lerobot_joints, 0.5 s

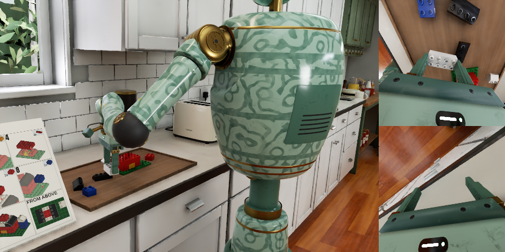R joints 39 -18 49 90 95 128 86, 436 -366 986, 0 0 -100, 0 100 0, 110. L joints -15 47 9 114 87 -118 -36, 286 436 977, 1 0 -100, 100 5 1, 62. Torso joints 503. Base. Camera -778 763 1374, 84 -50 -22, -50 -86 4
{"right_j1.pos": 39.0, "right_j2.pos": -17.9, "right_j3.pos": 49.3, "right_j4.pos": 90.2, "right_j5.pos": 94.8, "right_j6.pos": 128.2, "right_j7.pos": 86.5, "right_grip.pos": 100, "left_j1.pos": -15.1, "left_j2.pos": 46.8, "left_j3.pos": 9.0, "left_j4.pos": 114.0, "left_j5.pos": 87.2, "left_j6.pos": -117.7, "left_j7.pos": -36.1, "left_grip.pos": 57, "t1.pos": 502.8, "forward.pos": 0.0, "left.pos": 0.0, "turn_left.pos": 0.0}

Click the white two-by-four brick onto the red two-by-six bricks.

{"right_j1.pos": 39.1, "right_j2.pos": -17.9, "right_j3.pos": 49.3, "right_j4.pos": 90.2, "right_j5.pos": 94.7, "right_j6.pos": 128.3, "right_j7.pos": 86.3, "right_grip.pos": 100, "left_j1.pos": 12.8, "left_j2.pos": 42.8, "left_j3.pos": -13.4, "left_j4.pos": 106.1, "left_j5.pos": 92.3, "left_j6.pos": -129.6, "left_j7.pos": -1.2, "left_grip.pos": 48, "t1.pos": 502.3, "forward.pos": 0.1, "left.pos": -0.2, "turn_left.pos": 0.0}
